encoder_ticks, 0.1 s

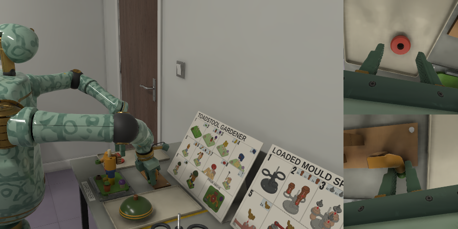R joints 98 17 -116 86 -118 62 -135, 553 -52 28, 23 13 -97, 23 -97 -7, 17. L joints 101 43 -112 103 110 -82 92, 484 212 58, 0 -1 -100, 14 -99 1, 60. Torso joints 292. Base. Camera 194 -1164 654, 35 89 -29, 93 -37 1
3168,2246,734,3026,711,2754,512,17,3198,2535,778,3218,3304,1111,3097,60,292,0,0,2048

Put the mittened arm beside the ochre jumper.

3188,2253,738,3044,720,2767,508,0,3198,2535,778,3220,3304,1111,3098,60,292,0,0,2048
